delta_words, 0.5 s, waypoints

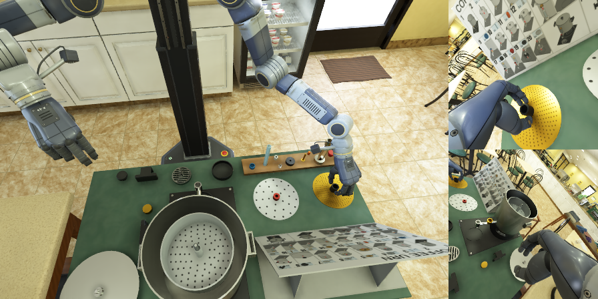R -331 440 318, 0 100 0, 66 0 -75, 28, tips 15 25 124, 23 69 126, 6 68 126, -10 40 66, -21 39 60. L 395 780 395, 1 100 0, -36 0 93, 29, tips 15 -25 124, 24 -68 125, 6 -70 125, -10 -40 66, -22 -39 60. Base. Camera 807, -1 81 59, 100 2 0

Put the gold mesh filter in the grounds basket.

R right 0 open 1m500500500r500500500l500500499 L right 0 close 11t500497500i500505500m500508500r500501500l500500500 B500500500
